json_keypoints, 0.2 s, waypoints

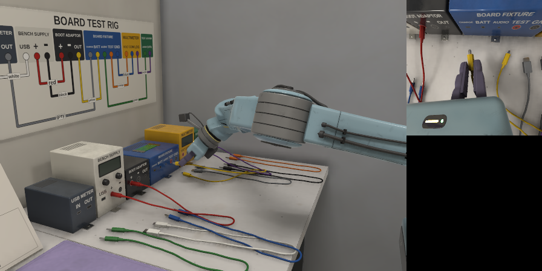R 749 -60 77, 68 18 -71, 25 -97 0, 10. Base. Camera 279 797 393, 42 -88 -24, -90 -43 0
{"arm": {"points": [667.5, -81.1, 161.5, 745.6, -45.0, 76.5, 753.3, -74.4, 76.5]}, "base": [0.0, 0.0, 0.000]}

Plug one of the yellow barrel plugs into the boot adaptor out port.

{"arm": {"points": [675.1, -21.1, 161.4, 758.0, -0.8, 76.5, 760.6, -20.6, 76.6]}, "base": [0.0, 0.4, 0.000]}
